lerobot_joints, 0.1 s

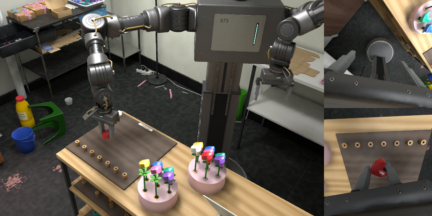R joints 97 67 -118 94 -68 1 -39, 453 -534 161, 0 -1 -100, -41 -91 0, 37. L joints 128 14 -121 136 -51 12 -153, 364 130 321, 0 0 -100, 0 -100 0, 110. Torso joints 889. Camera 1430 -232 1043, -80 -6 -60, -7 100 0
{"right_j1.pos": 97.4, "right_j2.pos": 66.9, "right_j3.pos": -118.4, "right_j4.pos": 93.8, "right_j5.pos": -68.4, "right_j6.pos": 1.1, "right_j7.pos": -39.3, "right_grip.pos": 34, "left_j1.pos": 128.0, "left_j2.pos": 14.1, "left_j3.pos": -120.5, "left_j4.pos": 136.3, "left_j5.pos": -50.7, "left_j6.pos": 12.5, "left_j7.pos": -153.4, "left_grip.pos": 100, "t1.pos": 888.8}

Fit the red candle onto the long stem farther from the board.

{"right_j1.pos": 99.3, "right_j2.pos": 58.3, "right_j3.pos": -117.3, "right_j4.pos": 90.5, "right_j5.pos": -70.6, "right_j6.pos": 4.8, "right_j7.pos": -50.9, "right_grip.pos": 28, "left_j1.pos": 128.0, "left_j2.pos": 14.2, "left_j3.pos": -120.5, "left_j4.pos": 136.4, "left_j5.pos": -50.6, "left_j6.pos": 12.5, "left_j7.pos": -153.4, "left_grip.pos": 100, "t1.pos": 888.7}
